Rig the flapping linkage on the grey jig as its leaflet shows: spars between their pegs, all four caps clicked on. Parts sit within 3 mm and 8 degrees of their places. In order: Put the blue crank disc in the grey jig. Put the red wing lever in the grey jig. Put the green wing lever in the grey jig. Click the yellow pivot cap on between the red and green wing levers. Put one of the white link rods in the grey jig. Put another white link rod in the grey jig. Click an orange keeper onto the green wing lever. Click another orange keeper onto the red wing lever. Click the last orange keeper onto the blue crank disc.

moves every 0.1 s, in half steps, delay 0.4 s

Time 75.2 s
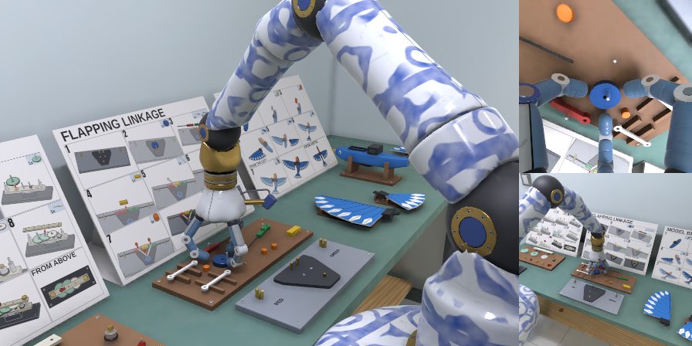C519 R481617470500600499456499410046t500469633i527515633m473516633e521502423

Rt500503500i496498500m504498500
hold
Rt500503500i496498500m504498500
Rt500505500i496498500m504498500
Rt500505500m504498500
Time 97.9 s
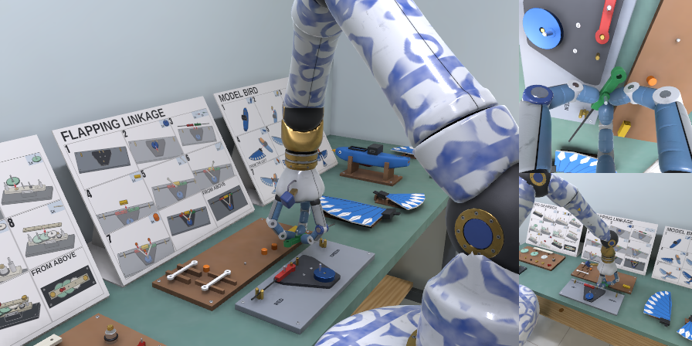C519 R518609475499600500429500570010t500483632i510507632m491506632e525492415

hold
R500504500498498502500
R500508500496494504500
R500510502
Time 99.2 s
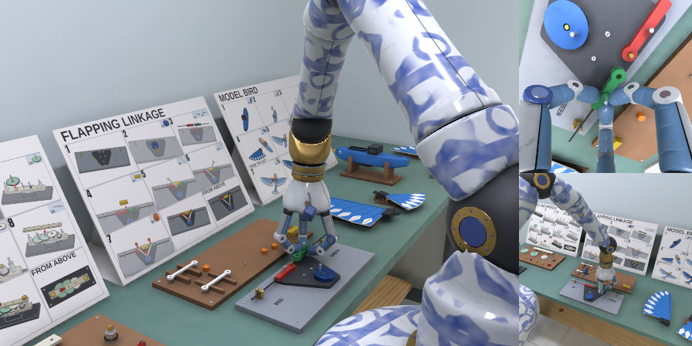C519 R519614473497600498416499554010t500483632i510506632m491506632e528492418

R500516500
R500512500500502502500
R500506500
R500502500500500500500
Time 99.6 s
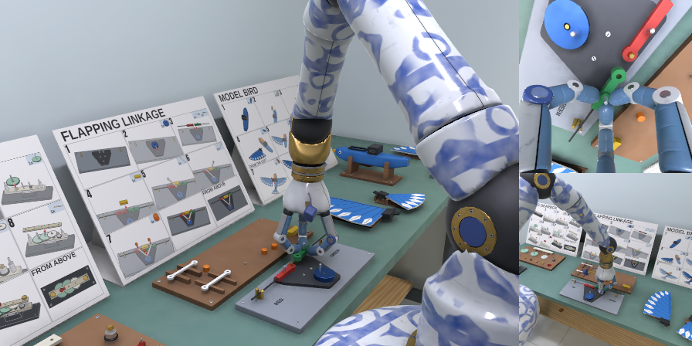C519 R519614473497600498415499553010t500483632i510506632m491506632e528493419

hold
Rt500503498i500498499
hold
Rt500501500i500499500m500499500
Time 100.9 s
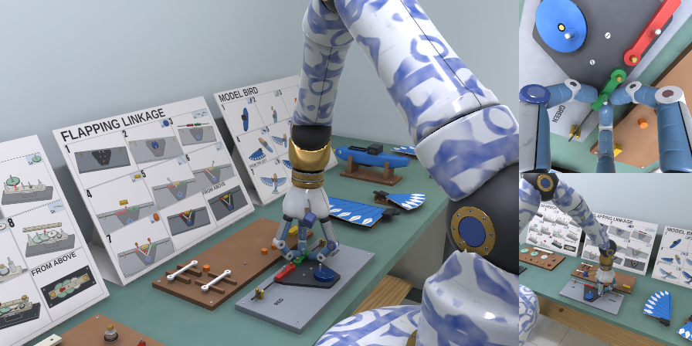C519 R519617473497600498416499554016t500480632i512508632m489507632e528494420

hold
hold
Rt500499501
Rt500500501
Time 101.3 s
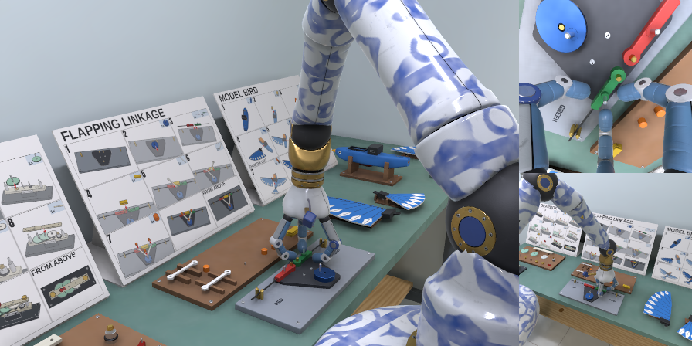C519 R519617473497600498416499554035t500472632i520512632m480512632e528494420

Rt500501501
Rt500501501
Rt500502501
hold
Rt500502501
R500500502
R500488504t500501501
R498476510e496494490
R495470536500502500500t500501500
R490472564t500502499
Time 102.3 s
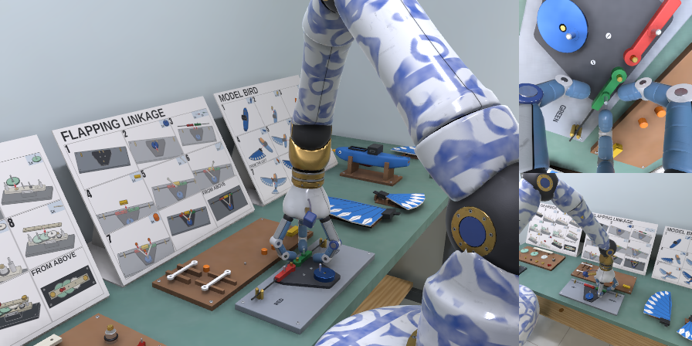C519 R519617473497600498416499554035t500472633i521512632m479512633e528494420

R487480593502502498500t500502499
R486492605502502498500
R486504603502504498500
R489512588502504498500
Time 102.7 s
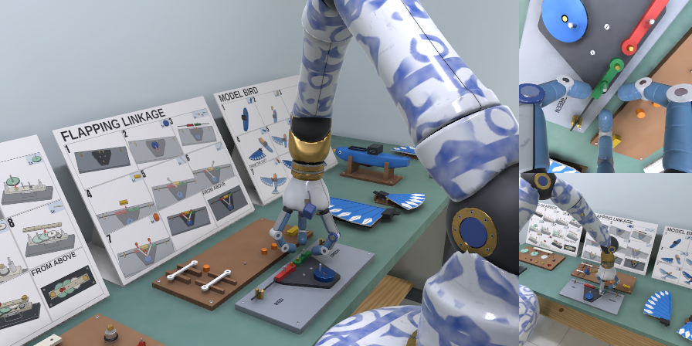C519 R519613476497600498416499554034t500473634i521512632m479512633e527494419

R494518560
R497522532
R498516512
hold
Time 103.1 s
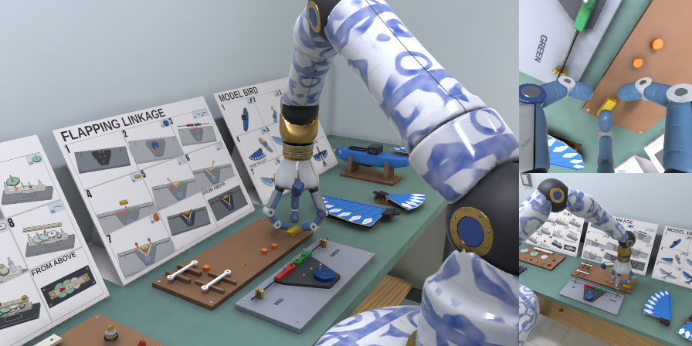C519 R516610496499600498417500555033t500475633i521512632m479512633e526505428

hold
R500498500502500500500
hold
hold
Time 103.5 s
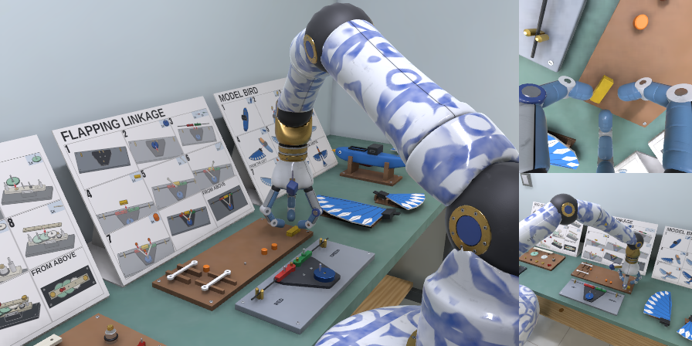C519 R515614504500600498417501556033t500475633i521512632m479512633e526514434

R502512500
R502524500500500502500
R502526500
R502518500
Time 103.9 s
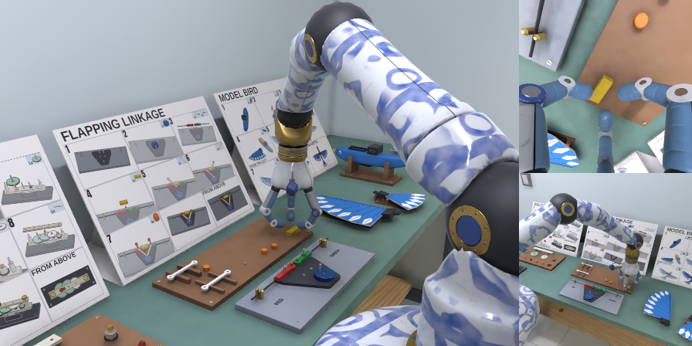C519 R515614504499600499417500556033t500475633i521512632m479512633e526513434

R500510500
hold
hold
Rt500505500i496497500m504498500
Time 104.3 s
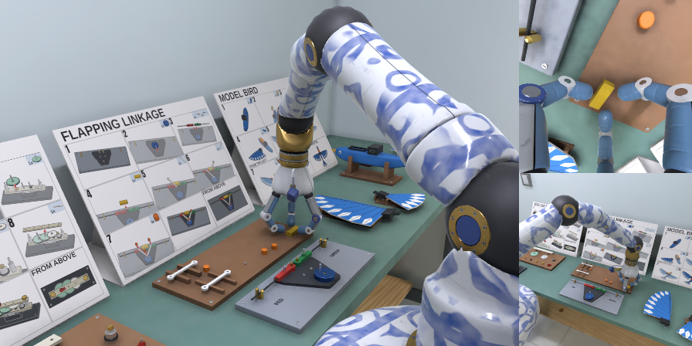C519 R516618504499600499417499556033t500475633i521512632m479512633e526515435

hold
Rm504498500
Rt500503500i496498500m504498500
Ri496498500m504498500
Rt500503500i496498500m504498500
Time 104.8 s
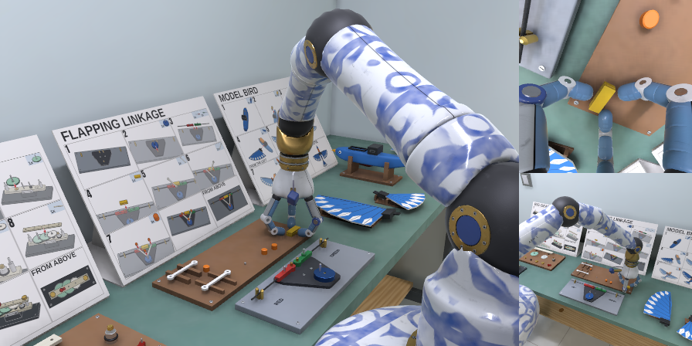C519 R516619505499600500417499556031t500476632i520512632m479512632e526516435

Rt500498500i501500500m504498500
Rm504497500
Rm501498500
Rt500503499i497498498m500499499
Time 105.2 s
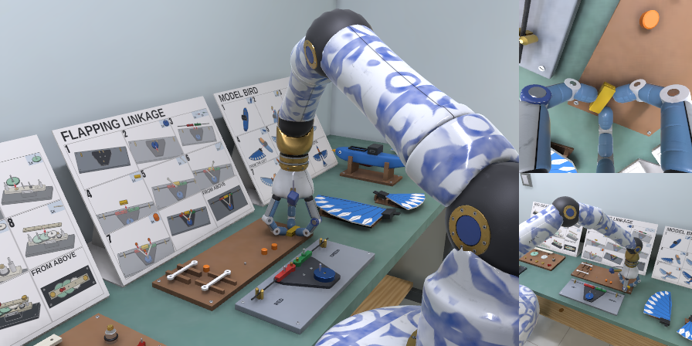C519 R516619504499600500417499556021t500481632i515509632m484509632e526516435

Rt500505499i495497498m501499499
Rm501499499
R500496500t500502499
R500488500t500502499i498498499m501498499
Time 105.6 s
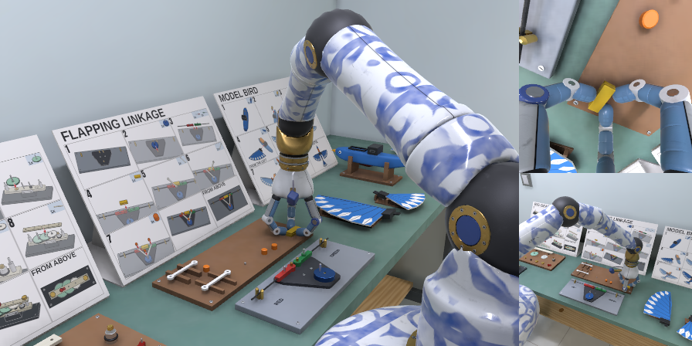C519 R515619505499600500417499556020t500479632i516509632m488507632e526516435

R500478494
R499468482
R498462456
R495462420
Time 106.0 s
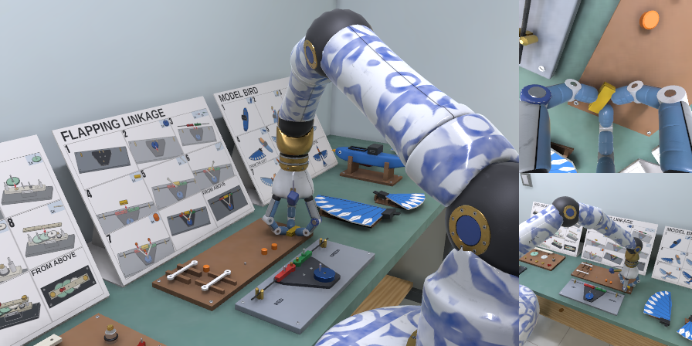C519 R516619504499600499417499556017t500481632i513508632m488508632e526515435

R492468392
R491478378i499497499
R493490378e489436426
R494500386498500498500e490450434
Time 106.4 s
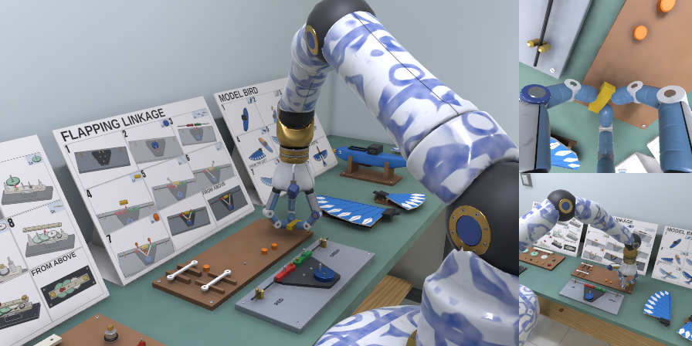C519 R515613500498600500417499556017t500481632i513508632m488508632e526509431

R495510410
R496520444
R499520474
R500510492
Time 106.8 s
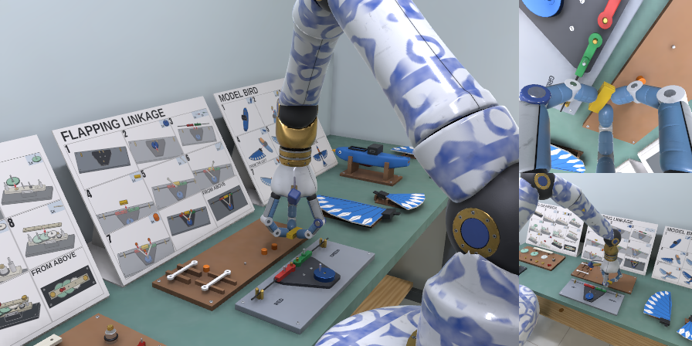C519 R514608477498600501417498556017t500481632i513508632m488508632e525492416

hold
hold
R500504500
R500508500
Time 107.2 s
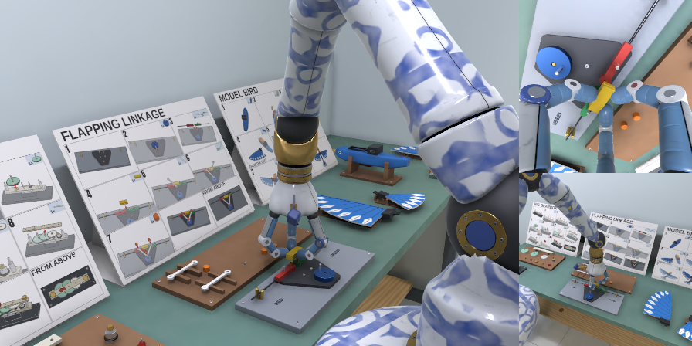C519 R513612464499600500417499556017t500481632i513508632m488508632e524488410

R500510500498500502500
R500510500
hold
hold
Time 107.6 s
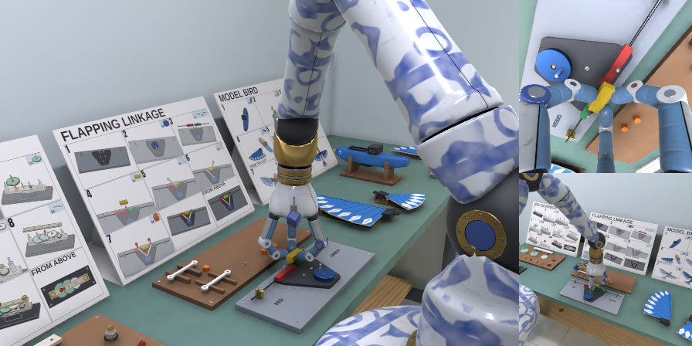C519 R513612464499600500417499556017t500481632i513508632m488508632e523489411

Rt500503499i499497499m500497499
hold
Rt500505498i498496498m502496498
R500502500t500508495i492493493m507493494
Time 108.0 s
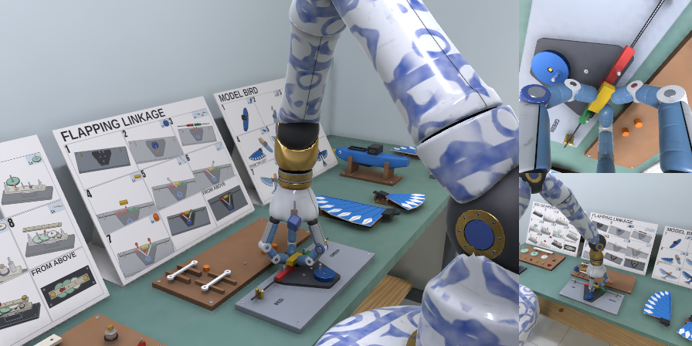C519 R513614464498600499417499556017t500481632i513508632m488508632e524490412

R500504500t500513492i487489488m513490489
R500506500t500513492i486489488m513489489
R500508500t500514492m512489489
R500512498i491489492m511489490
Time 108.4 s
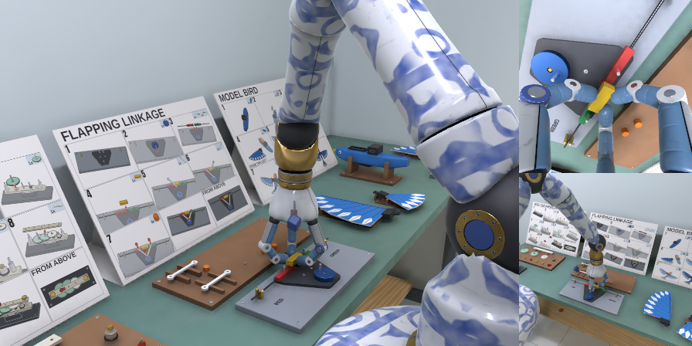C519 R513614464498600499417499556017t500481632i513508632m487507632e524490412

R500512498t500513493i493489492
R500506498
R500502498i495488493
hold
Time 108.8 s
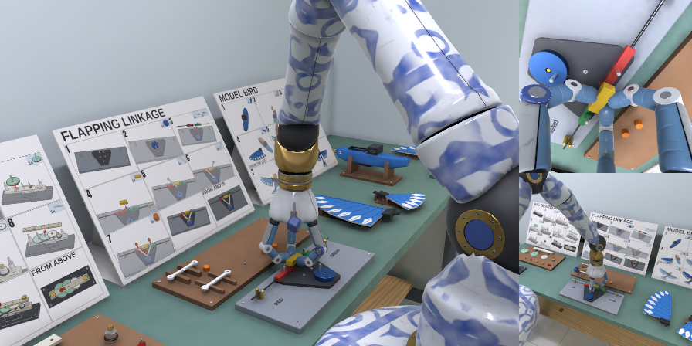C519 R513615464498600499417499556011t500482631i507507629m490507630e523490413

hold
R500500498
R500496498
hold
